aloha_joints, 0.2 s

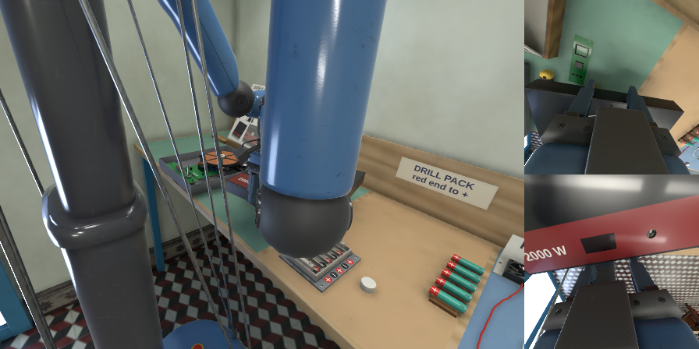R joints -54 -16 121 3 -109 39, 210 -19 975, -8 -2 -100, 27 -96 0, 60. L joints -17 22 78 -2 -96 32, 562 79 980, 7 2 -100, 27 -96 0, 60. Torso joints 845. Base. Camera -138 -413 1295, 58 69 -43, 78 -62 7
[-0.295, 0.378, 1.363, -0.041, -1.683, 0.563, 0.64, -0.943, -0.287, 2.120, 0.049, -1.897, 0.683, 0.64, 0.845, 0.000, 0.000, 0.000]

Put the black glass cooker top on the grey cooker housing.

[-0.300, 0.369, 1.370, -0.027, -1.710, 0.562, 0.64, -0.937, -0.279, 2.128, 0.033, -1.882, 0.677, 0.64, 0.845, -0.002, 0.005, -0.003]
